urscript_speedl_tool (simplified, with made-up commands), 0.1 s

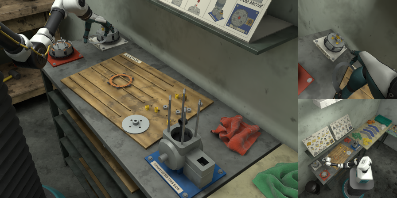R -246 639 1305, 0 100 0, 65 0 76, 96, tips 16 -21 119, 24 131 110, 4 90 125, -15 125 114, -28 111 98. Base. Camera 759, 0 61 79, 100 0 0

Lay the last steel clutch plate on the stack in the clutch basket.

speedl(in_tool([0.231, -0.019, -0.009, -0.09, -0.12, -0.51]), a=5)
rq_move(1)
set_thumb([0.000, 0.000, 0.000])
set_index([0.000, 0.000, 0.000])
set_middle([0.000, 0.000, 0.000])
set_ring([0.000, 0.000, 0.000])
set_little([0.000, 0.000, 0.000])
set_base([0.000, 0.000, 0.00])
